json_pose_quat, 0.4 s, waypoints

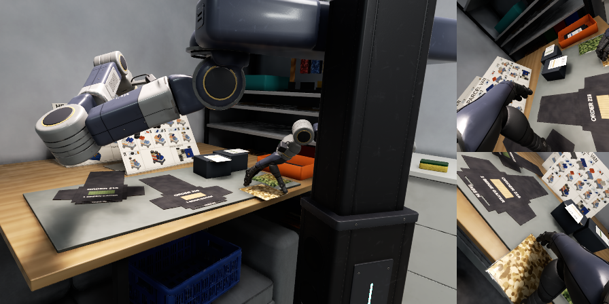R 403 -61 26, -1 0 -100, 75 67 -1, 96, tips 15 -27 114, 21 119 117, 4 119 118, -13 119 114, -28 116 93. L 473 328 223, 14 -10 -99, -80 57 -17, 96, tips 15 12 123, 21 -106 124, 4 -106 125, -13 -107 122, -28 -104 102. Base. Camera -548 382 363, 93 -30 -20, -30 -95 4
{"right": {"position": [0.403, -0.061, 0.026], "rotation": [0.005, -0.408, -0.913, 0.002], "gripper": 0.096, "thumb": [0.015, -0.027, 0.114], "index": [0.021, 0.119, 0.117], "middle": [0.004, 0.119, 0.118], "ring": [-0.013, 0.119, 0.114], "little": [-0.028, 0.116, 0.093]}, "left": {"position": [0.473, 0.328, 0.223], "rotation": [0.040, -0.456, 0.886, -0.076], "gripper": 0.096, "thumb": [0.015, 0.012, 0.123], "index": [0.021, -0.106, 0.124], "middle": [0.004, -0.106, 0.125], "ring": [-0.013, -0.107, 0.122], "little": [-0.028, -0.104, 0.102]}, "base": [0.000, 0.000, 0.000]}

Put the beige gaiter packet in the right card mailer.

{"right": {"position": [0.396, -0.065, 0.028], "rotation": [0.012, -0.264, -0.964, 0.001], "thumb": [0.015, -0.022, 0.116], "index": [0.021, 0.115, 0.118], "middle": [0.004, 0.117, 0.119], "little": [-0.028, 0.115, 0.094]}}
